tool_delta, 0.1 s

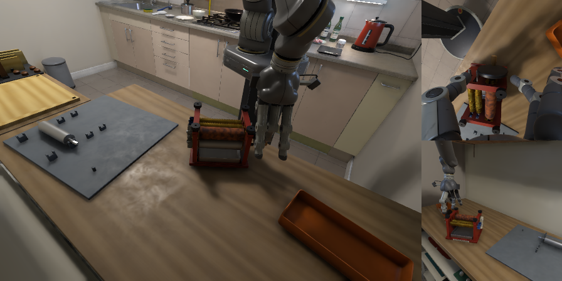R 172 325 473, 0 99 15, 0 15 -99, 85, tips 0 -57 176, 30 121 160, 0 52 178, -30 120 161. Base. Camera 480, 4 65 76, 100 -7 0

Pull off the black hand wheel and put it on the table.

R502502523499500500511t500496500i500504497m500508500r500503497 B500500500
